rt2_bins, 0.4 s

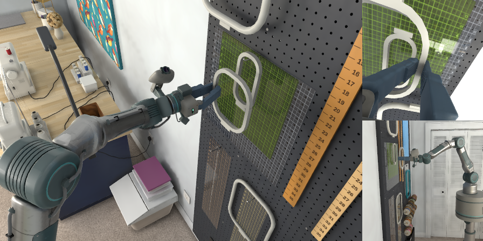R 312 708 1587, 70 71 1, -71 70 0, 11. Camera 386 -44 2148, -18 70 -69, 97 25 1

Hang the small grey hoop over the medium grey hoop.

0 145 115 55 128 128 128 254
